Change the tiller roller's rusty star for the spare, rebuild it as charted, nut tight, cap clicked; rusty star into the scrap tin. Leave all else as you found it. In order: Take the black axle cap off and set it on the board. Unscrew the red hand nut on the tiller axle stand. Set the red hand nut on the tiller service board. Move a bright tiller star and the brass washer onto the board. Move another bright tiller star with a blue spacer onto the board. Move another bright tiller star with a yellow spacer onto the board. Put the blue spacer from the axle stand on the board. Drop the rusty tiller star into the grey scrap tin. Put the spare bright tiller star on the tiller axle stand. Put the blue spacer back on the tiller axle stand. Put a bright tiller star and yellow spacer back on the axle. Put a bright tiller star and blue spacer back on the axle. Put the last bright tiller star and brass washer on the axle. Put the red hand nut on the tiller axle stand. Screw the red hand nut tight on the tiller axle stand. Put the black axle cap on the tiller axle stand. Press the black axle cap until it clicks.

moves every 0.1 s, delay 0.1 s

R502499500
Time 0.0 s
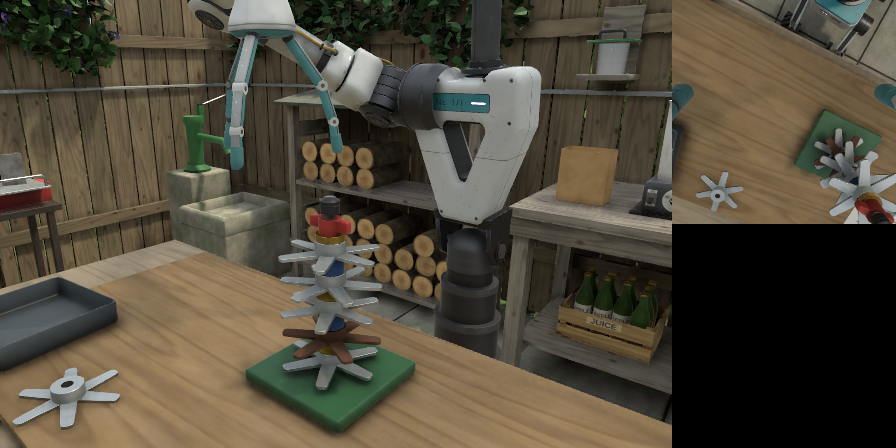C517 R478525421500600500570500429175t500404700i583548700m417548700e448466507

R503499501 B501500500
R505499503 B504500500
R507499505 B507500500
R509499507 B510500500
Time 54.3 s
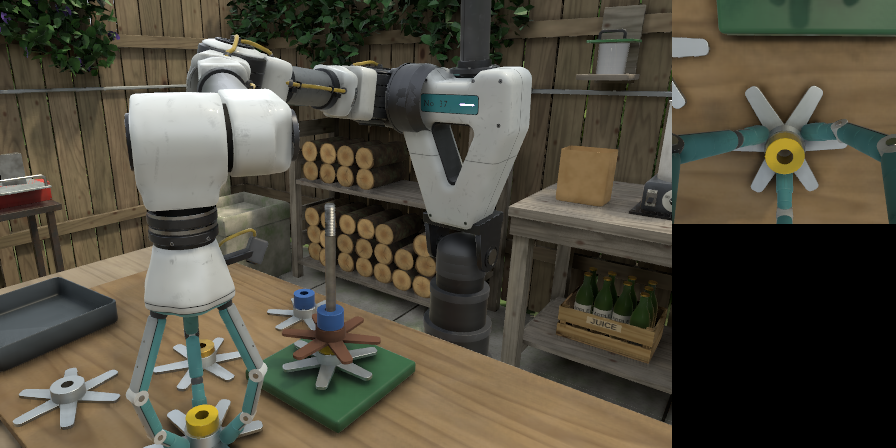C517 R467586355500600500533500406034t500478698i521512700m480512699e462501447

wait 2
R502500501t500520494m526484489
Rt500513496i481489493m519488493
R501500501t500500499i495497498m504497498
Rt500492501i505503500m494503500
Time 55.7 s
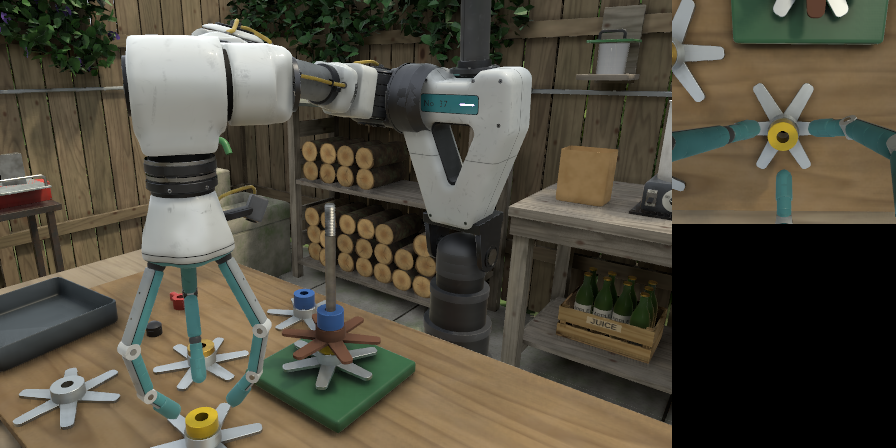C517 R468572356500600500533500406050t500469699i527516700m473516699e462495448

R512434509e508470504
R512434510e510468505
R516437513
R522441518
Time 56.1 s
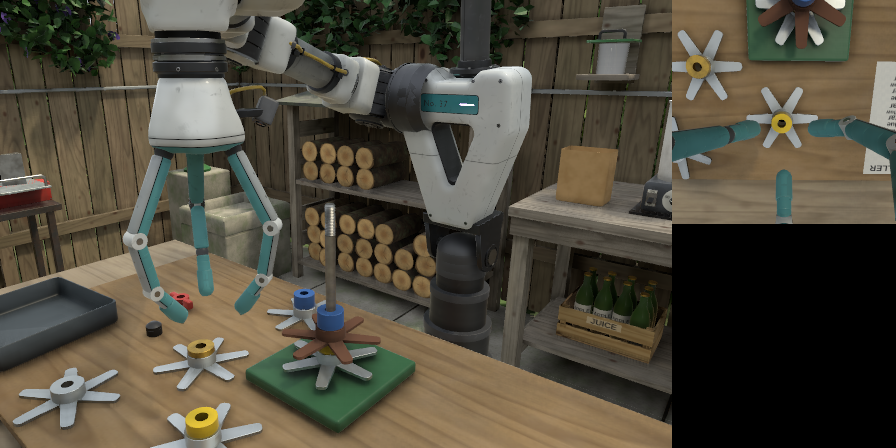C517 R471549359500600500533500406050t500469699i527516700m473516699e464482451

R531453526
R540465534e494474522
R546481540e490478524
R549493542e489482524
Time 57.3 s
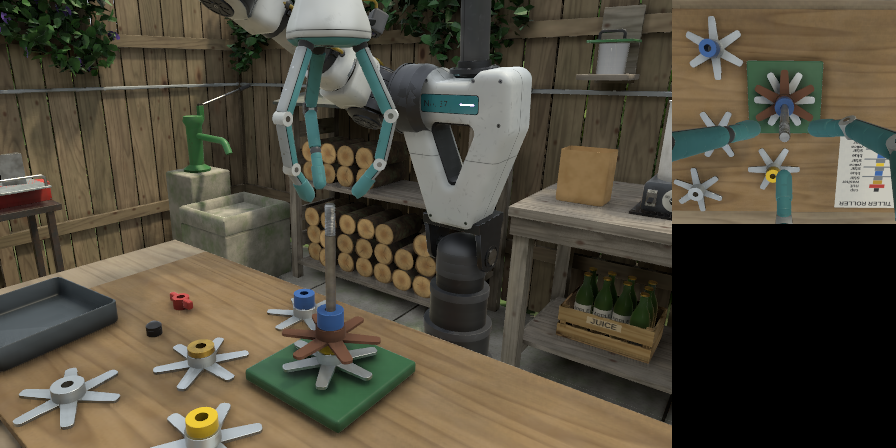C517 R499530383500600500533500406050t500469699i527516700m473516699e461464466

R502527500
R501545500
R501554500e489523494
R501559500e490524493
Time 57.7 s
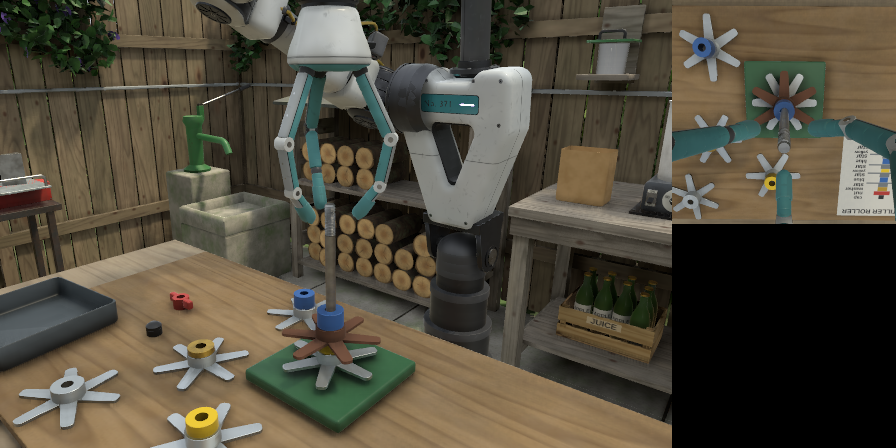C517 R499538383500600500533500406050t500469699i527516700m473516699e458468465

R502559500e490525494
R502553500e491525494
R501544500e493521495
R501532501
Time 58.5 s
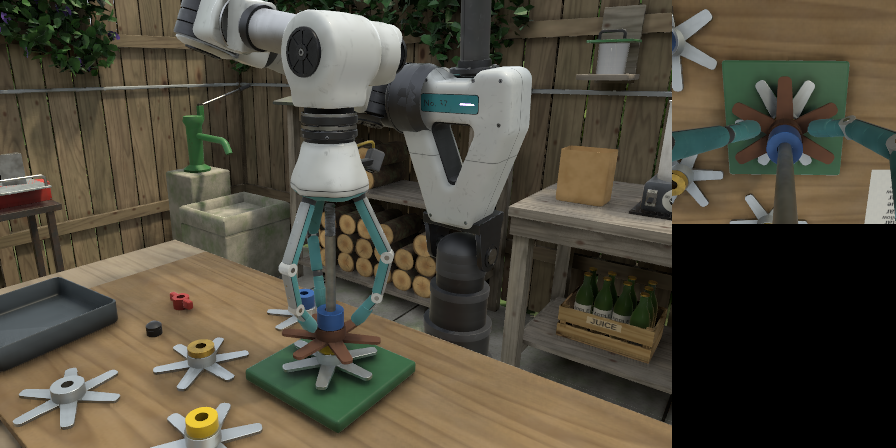C517 R499568383500600500533500406050t500469699i527516700m473516699e454481462

hold
Rt500502500i498498500m502499500
Rt500508500i493495500m507496500
Rt500511500i489494500m510494500
Rt500511500i490494500m510494500
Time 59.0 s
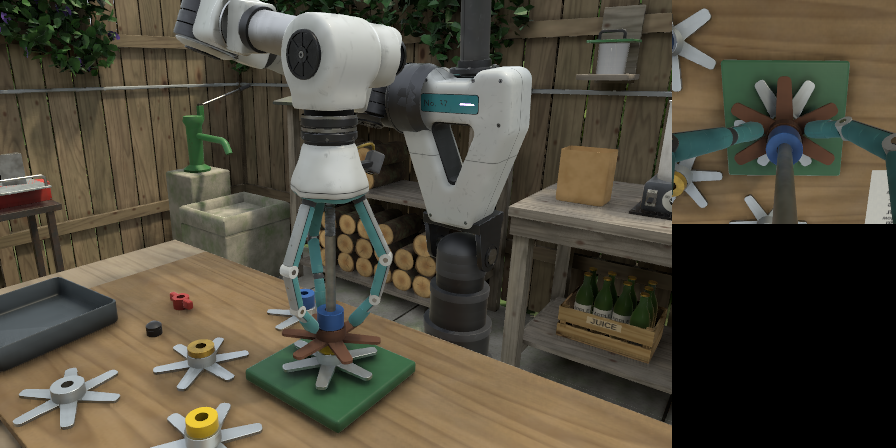C517 R499568383500600500533500406039t500474699i523513700m477513699e454481462

Rt500502500i496498499m503498500
Rt500506498i492495497m508496497
Rt500511496i485492494m514492495
Rt500513496i483491494m516491494
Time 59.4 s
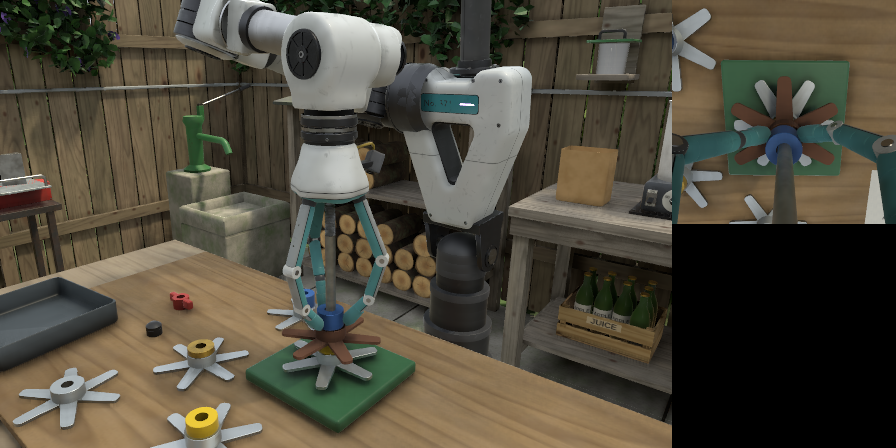C517 R499568383500600500533500406027t500480699i517510699m483510699e454481462

R501497500
R502485500i484490494
R502470500
R502453500
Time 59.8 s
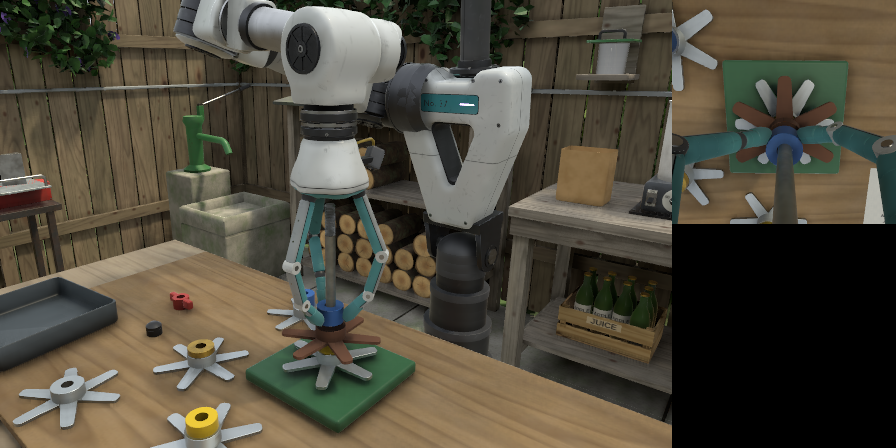C517 R499566383500600500533500406026t500481698i516510699m483510699e454480462

R501442500e508475507
R501436500e510473507
R502434500e512473506
R502435500e513475505
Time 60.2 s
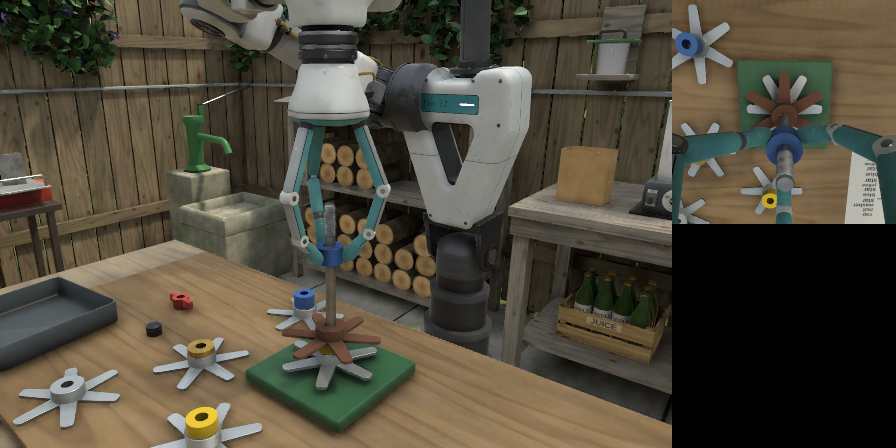C517 R499549383500600500533500406025t500481698i517510699m483510699e456472465

R500439501e513477504
R495451506e507481509
R487465513
R476483525
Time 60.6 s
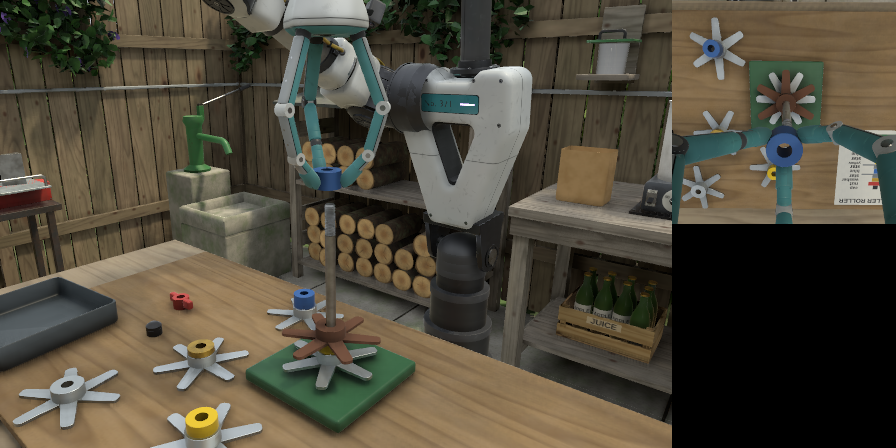C517 R498525384500600500533500406025t500481698i517510699m483510699e461463467

R465496534
R459507540e467508542
R457514542e467512543
R460523540e469515543
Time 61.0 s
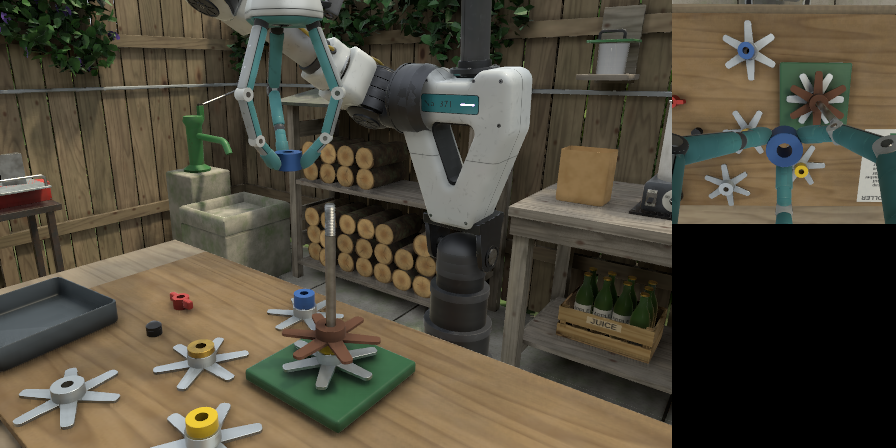C517 R485525396500600499533499406025t500481698i517510699m483510699e452463479

R463532537
R469543531
R474550525
R480555521e480528523
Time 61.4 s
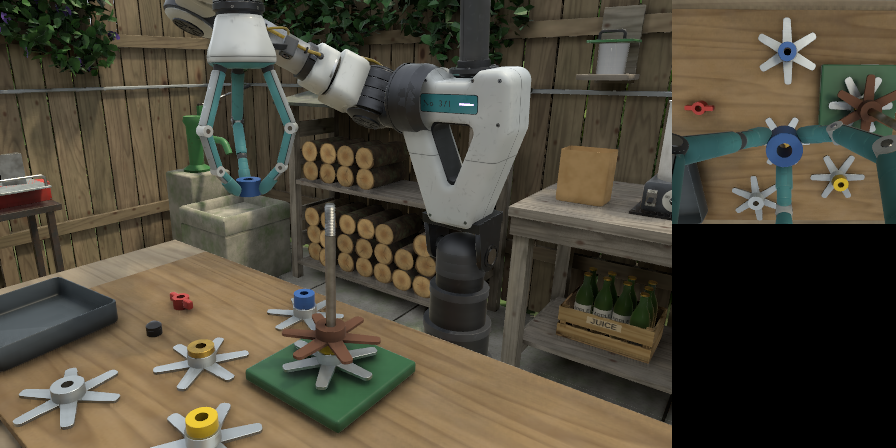C517 R472535408500600499533499406025t500481698i517510699m483510699e441470494

R483556518
R484557518
R484558517
R484559516
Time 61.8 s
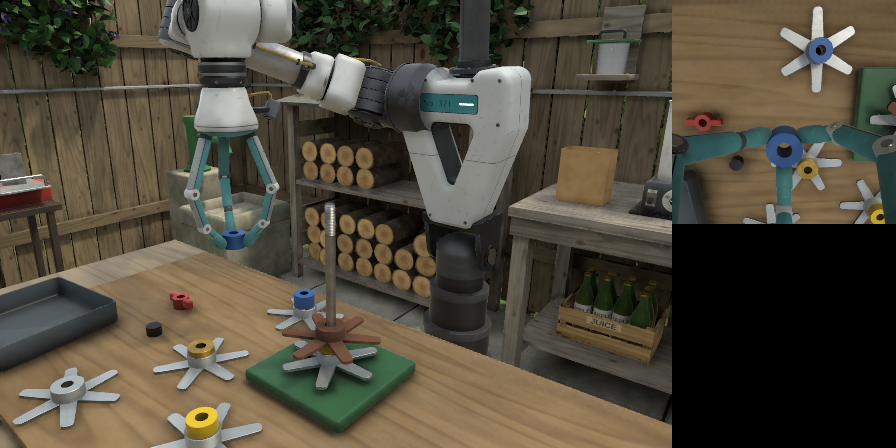C517 R465555415500600500533500406025t500481698i517510699m483510699e434480501

R487559514e488532514
R492554510e492526509
R497546505
R499534502
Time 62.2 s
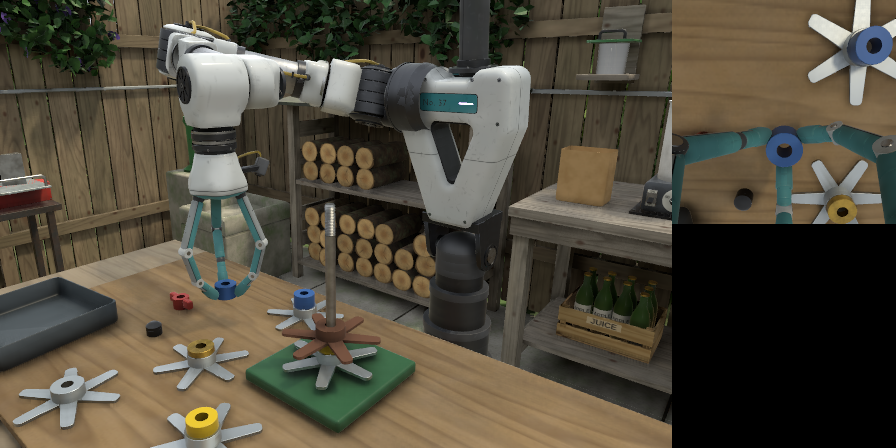C517 R460577420500600500533500406025t500481698i517510699m483510699e430491506

R501522501
R502510500
R502503500
hold
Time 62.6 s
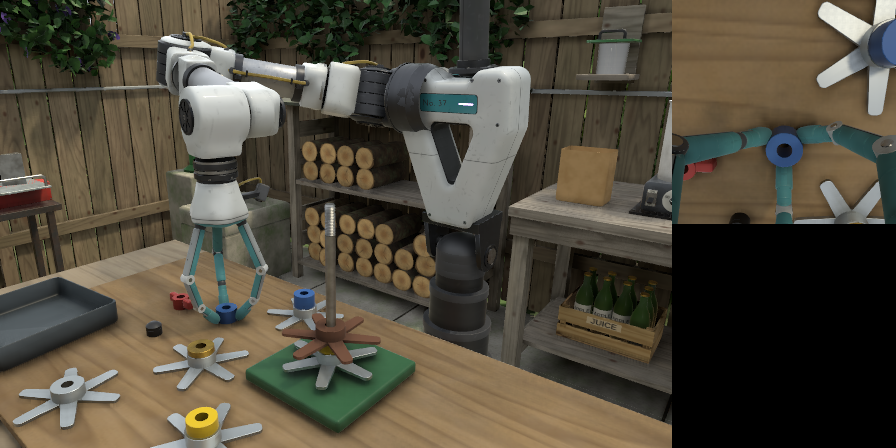C517 R459587421500600500533500406025t500481698i517510699m483510699e429496506

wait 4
R501498500
hold
hold
hold
R501499500t500508498i488492496m512494496
R501500500t500503499i496497499m504498499
Rt500499500i501500500m499500500
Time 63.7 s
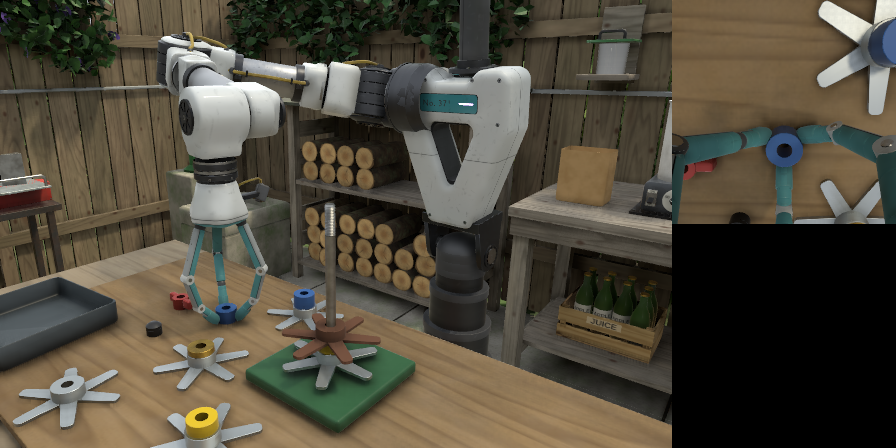C517 R459587421500600500533500406026t500481699i517510699m483510699e429496506

Rt500499500i501501500m499500500
Rt500498500i501501500m498501500
R501496500t500498500i502501500m498501500
R501485500t500494500i505503500m495503500
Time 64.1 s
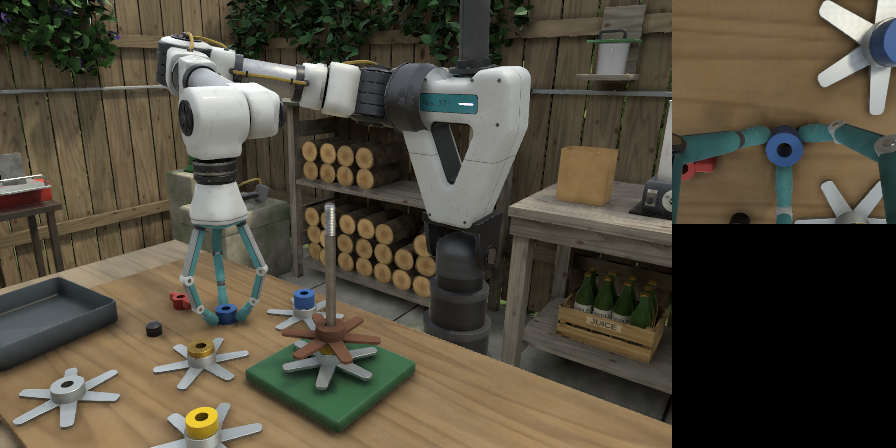C517 R459587421500600500533500406030t500479699i519511699m481511699e429496506

R502471499t500489500i509506500m491505500
R506456496499502500500i508505500
R510447492497503499500t500495501e506474502
R515442488496505499500t500498501
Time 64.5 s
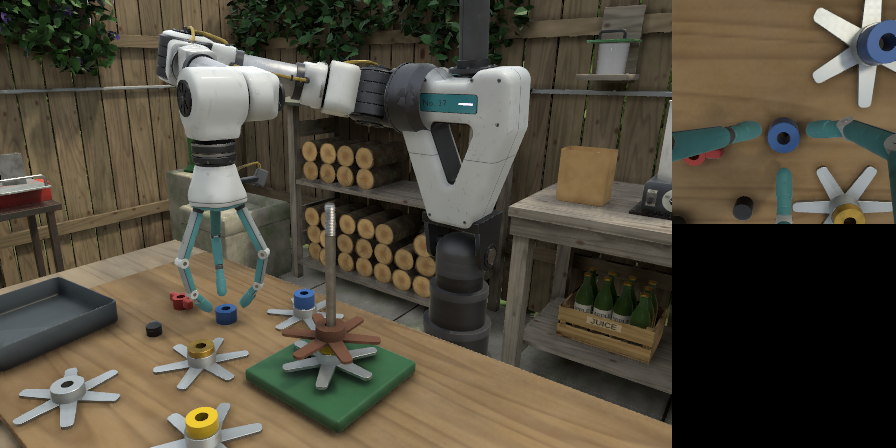C517 R459579420500600499533500405050t500468699i527516699m473516699e430493506

R518442486495507499500
R520443485494508499500m499500501
R520444483494509499500
R521444483494509499500e511474496
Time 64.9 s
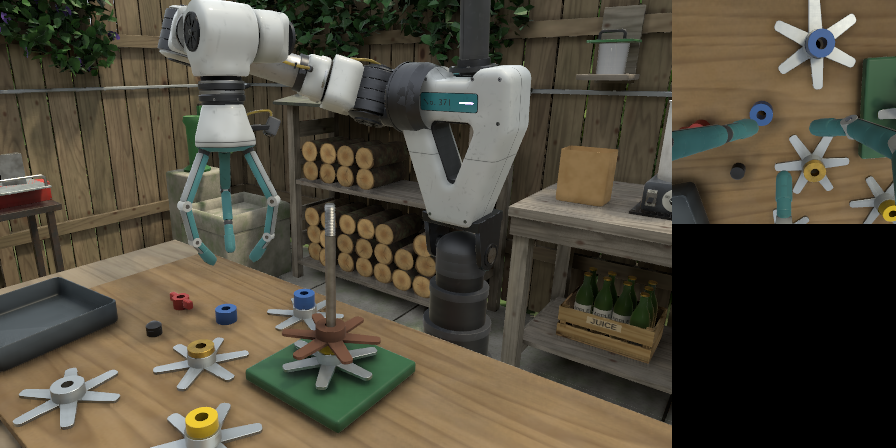C517 R465558415501600493525493403053t500467700i528517699m472516699e433483506

R522444482494508499500e513472494
R526448479493508499500
R531453475493509499500
R537465470493508499500
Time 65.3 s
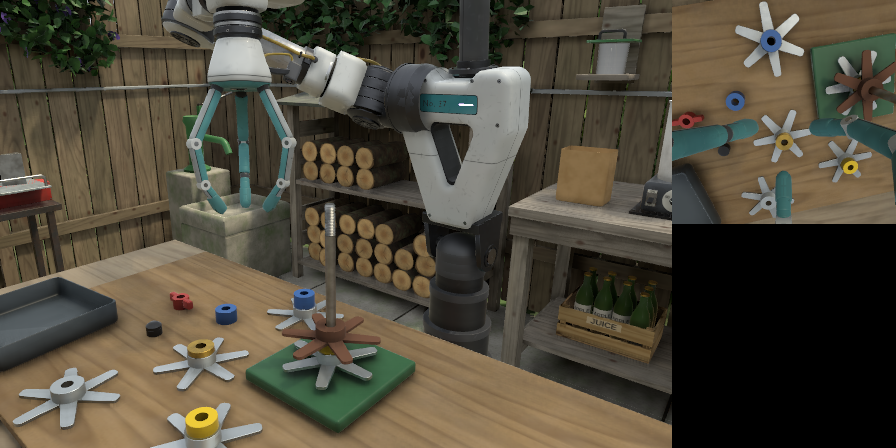C517 R472539408501599485515485402054t500467700i528517699m471516700e437473503

R542477465494508499500e518482471
R546489462495507499500e520485466
R547497462495506499500e521488464
R542501466496505499500
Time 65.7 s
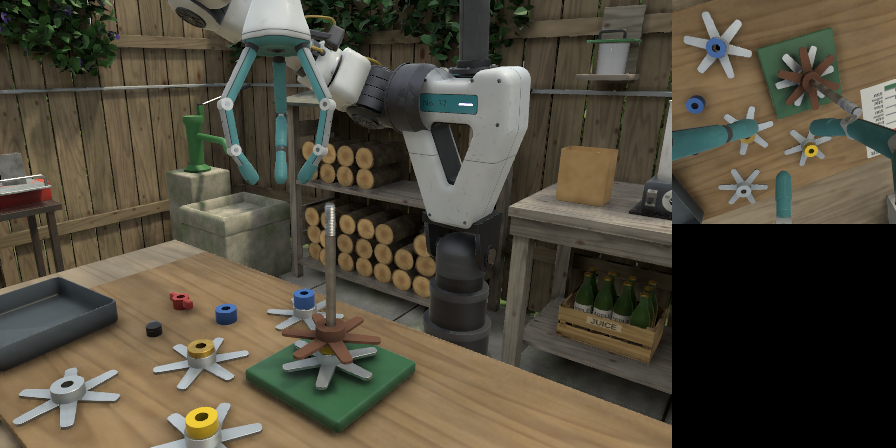C517 R484529398500598478506478403054t500467700i528517699m471516700e444465492

R534501473496504499500
R521500483
hold
hold
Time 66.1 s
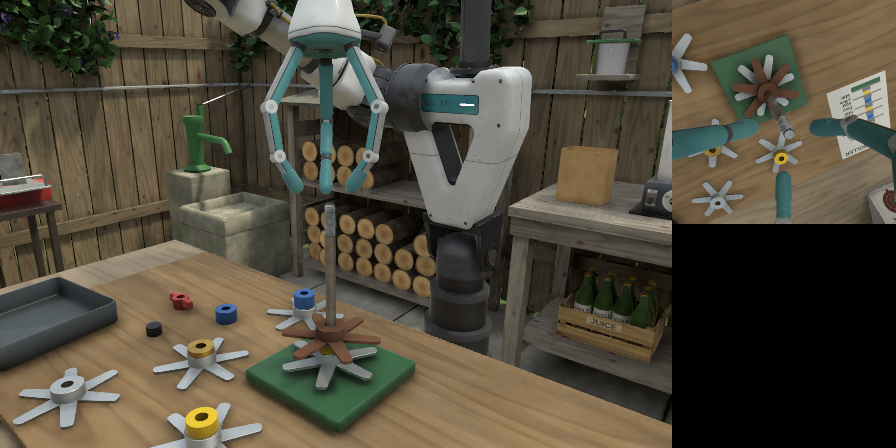C517 R499529385500597474499474403054t500467700i528517699m471516700e451463482

hold
hold
hold
R502515500500502500500
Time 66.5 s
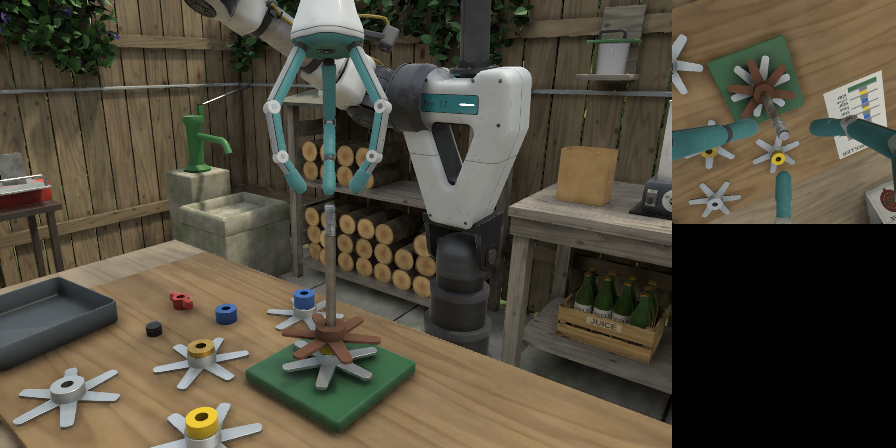C517 R499529385500596473499473404054t500467700i528517699m471516700e451463482

R502532500500504500500
R502550500500507500500e494515493
R502559499500508501500
R503565500500509501500
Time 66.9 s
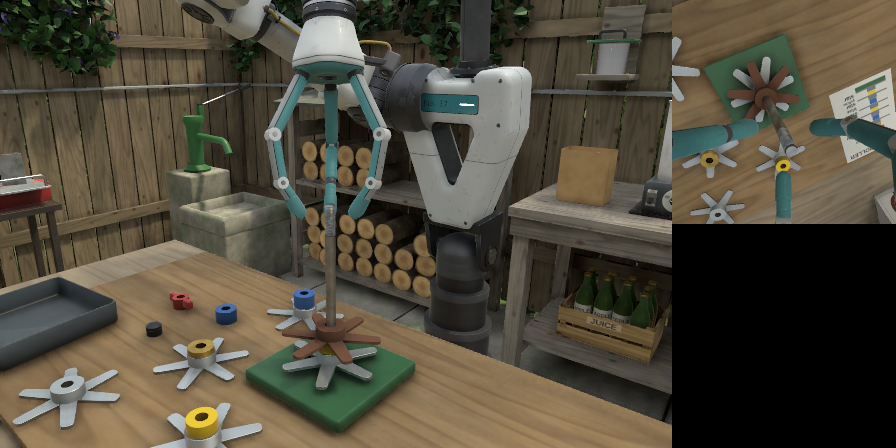C517 R499539385499596473495473404054t500467700i528517699m471516700e449466480

R504566500500508500500
R503561500500507500500e494525487
R502552501499505500500e496523488
R502538501e496517493
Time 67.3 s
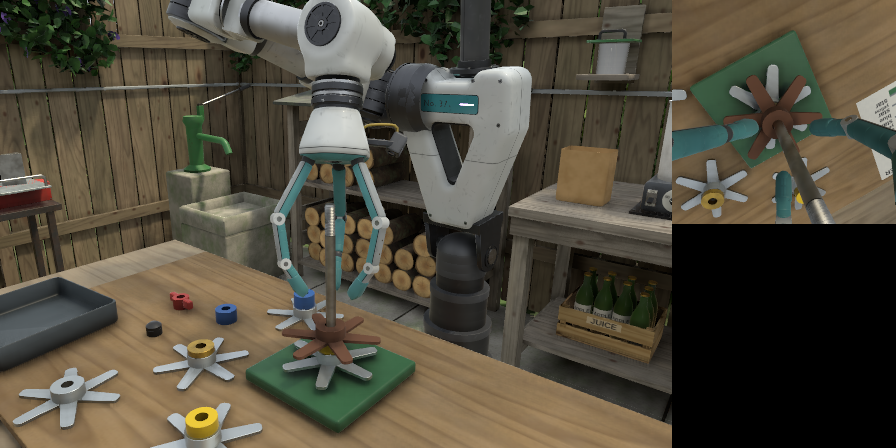C517 R499562384496597474485474405054t500467700i528517699m471516700e448475475

R502524501
R501512500500500500500
hold
hold
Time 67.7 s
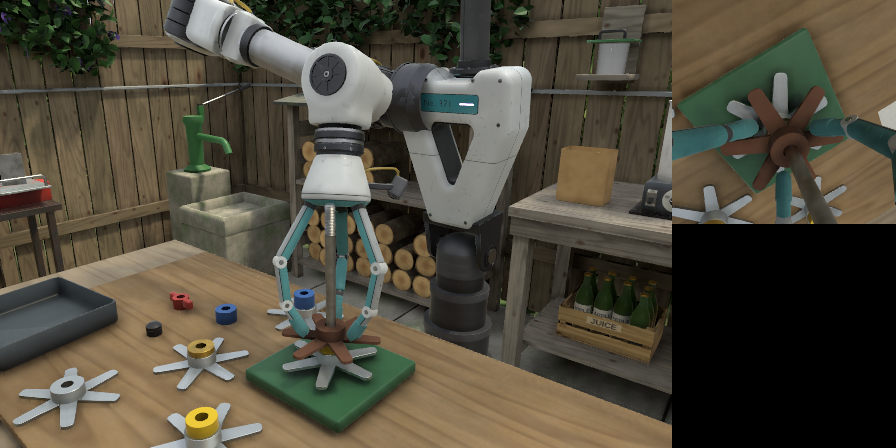C517 R499573385495596474483473405054t500467700i528517699m471516700e447479472

hold
Rt500503500i498498500m503499500
Rt500509500i493496500m508496500
Rt500513500i490494500m511494500
Rt500511500i490494500m510494500
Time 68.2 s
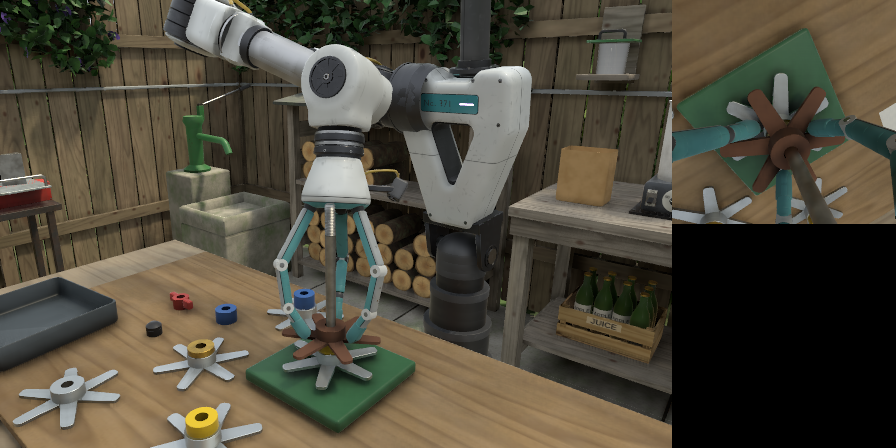C517 R499574385495596474483473405050t500469700i527516699m473516700e447479472

Rt500504498i495497498m506496497
Rt500510495i488491494m512490494
Rt500518493i480486491m520485490
Ri480485492m520484492
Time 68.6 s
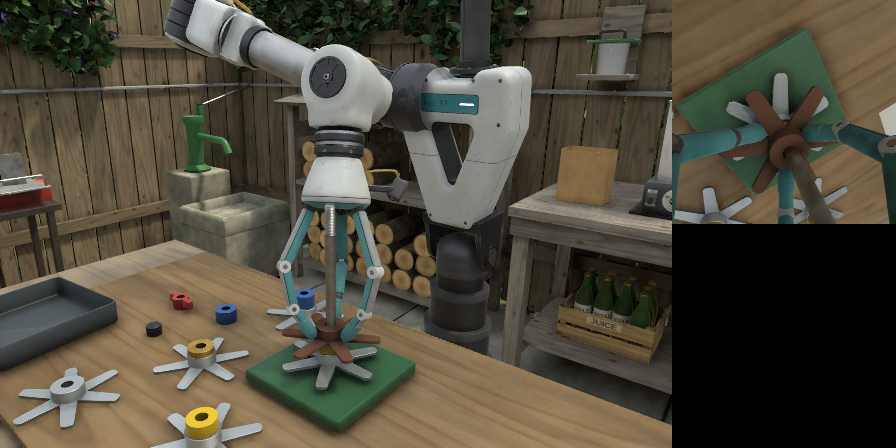C517 R499574384495596474483473405035t500476699i520513699m481514699e447480472

R502496501t500518495m519484492
R501483501i480484491m519483491
R501467501t500519494i479483490m520482490
R501448501t500518494
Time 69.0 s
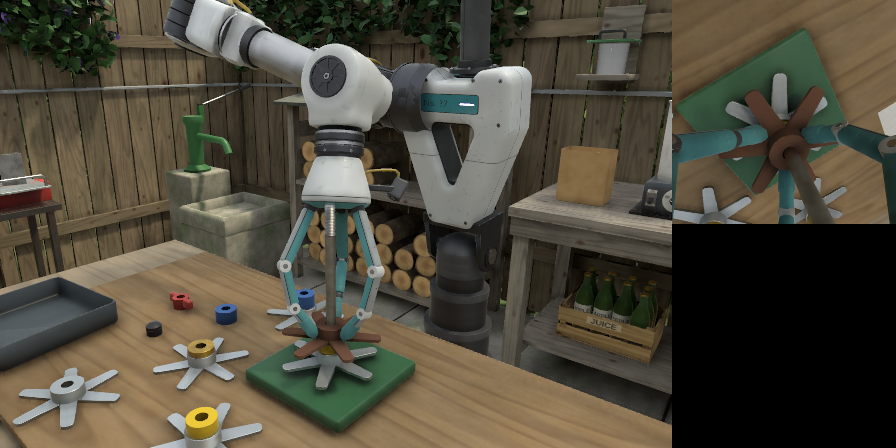C517 R499573384495596474483473405033t500477698i519513699m482513699e447479473

R502437501i479483491m520482491e507471514
R502431501m519481491e509469514
R502429501e510470514
R502429501e511473511
